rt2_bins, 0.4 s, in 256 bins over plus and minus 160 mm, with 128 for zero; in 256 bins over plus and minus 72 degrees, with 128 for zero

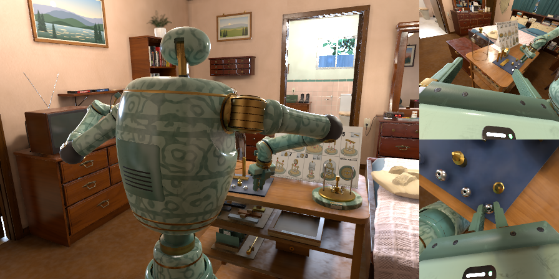R 435 -102 31, 14 24 -96, 87 -49 0, 21. L 277 454 331, 77 -59 -26, -63 -77 -11, 110. Base. Camera -656 -623 537, 79 57 -23, 58 -82 -2

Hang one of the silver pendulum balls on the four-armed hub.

0 143 98 168 128 128 127 255 128 128 128 128 128 128 0 128 128 128
